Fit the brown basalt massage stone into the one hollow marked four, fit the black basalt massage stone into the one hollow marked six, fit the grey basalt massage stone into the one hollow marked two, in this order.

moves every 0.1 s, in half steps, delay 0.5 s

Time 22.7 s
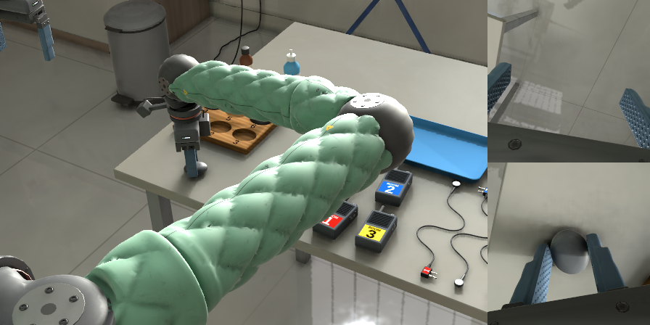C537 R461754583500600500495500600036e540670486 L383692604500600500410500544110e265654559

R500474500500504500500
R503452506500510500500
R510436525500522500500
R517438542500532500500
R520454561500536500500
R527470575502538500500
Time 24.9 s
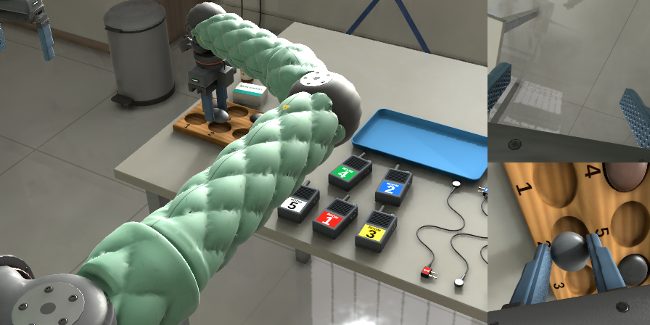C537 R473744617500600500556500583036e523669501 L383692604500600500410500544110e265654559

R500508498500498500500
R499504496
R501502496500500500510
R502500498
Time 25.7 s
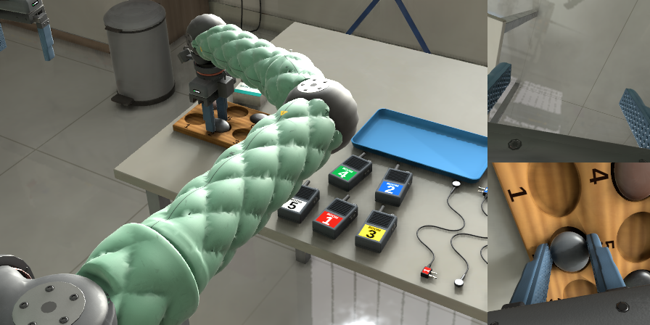C537 R473751618500600500553500585036e522672502 L383692604500600500410500544110e265654559

R499476496
R495454497500500500540
R489432498500500500540
R479420497500500500540
R467412499500500500540
R457412499
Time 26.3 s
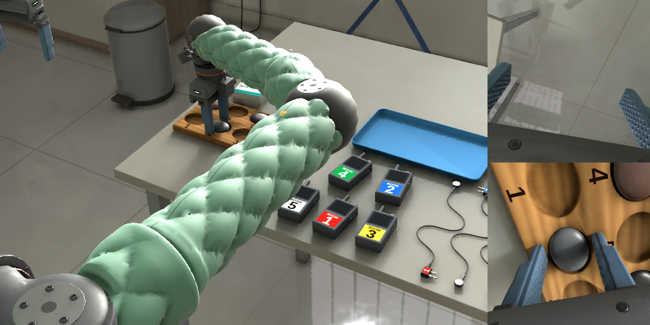C537 R473751618501600500553500585046e522672502 L383692604500600500410500544110e265654559

R449416498
R445422499
R449434500
R459450499
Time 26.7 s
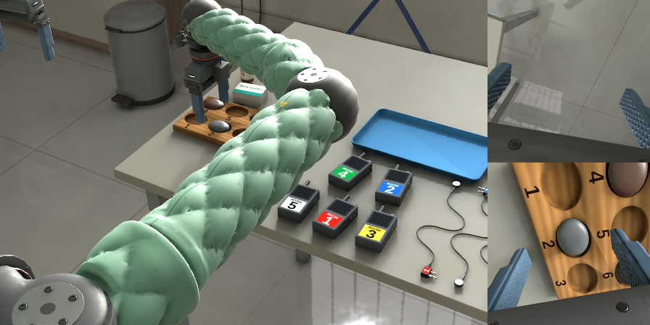C537 R470737618501600500553500585098e521664502 L383692604500600500410500544110e265654559

R477470498
hold
hold
hold
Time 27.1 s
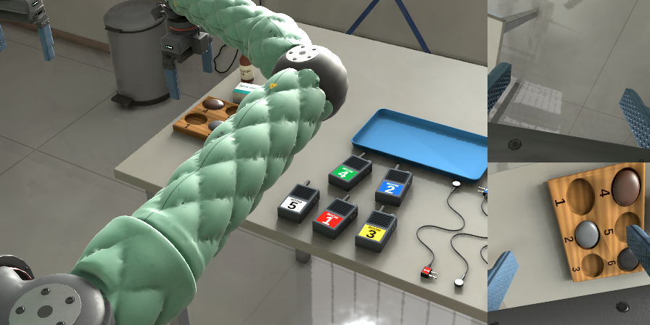C537 R459721618501600500553500585110e516656505 L383693604500600500410500544110e266654559

hold
hold
R499496496
hold
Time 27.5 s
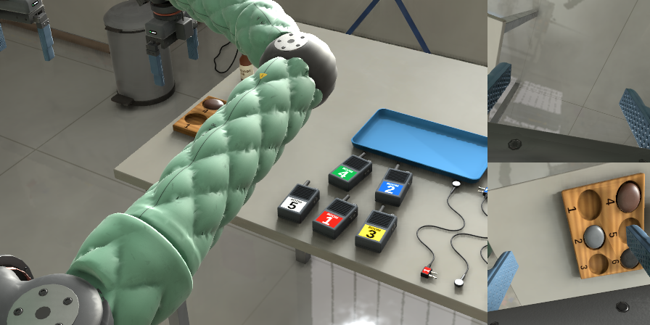C537 R455716618501600500553500585110e514654505 L383692604500600500410500544110e266654560

hold
hold
hold
hold
hold
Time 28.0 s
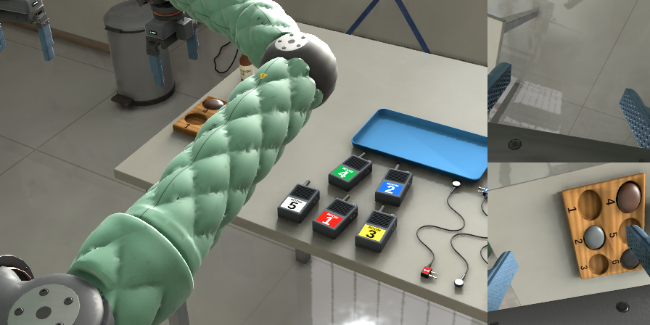C537 R455716618501600500553500585110e514654505 L383692604500600500410500544110e266654559

hold
hold
hold
hold
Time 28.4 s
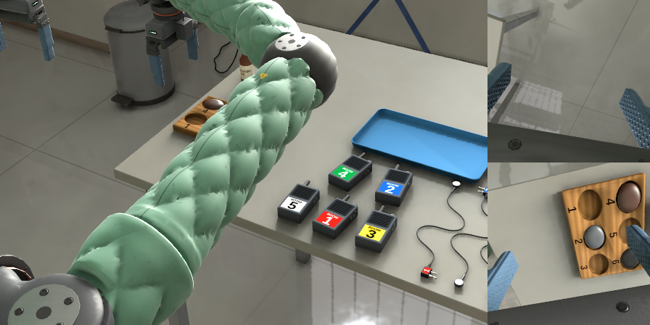C537 R455716618501600500553500585110e514654505 L383692604500600500410500544110e266654559

hold
hold
hold
hold
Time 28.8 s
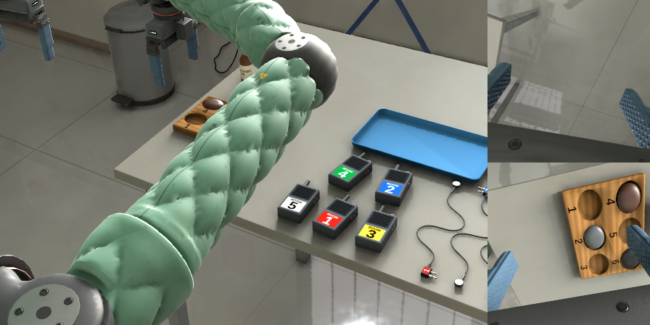C537 R455716618501600500553500585110e514654505 L383692604500600500410500544110e266654559

done
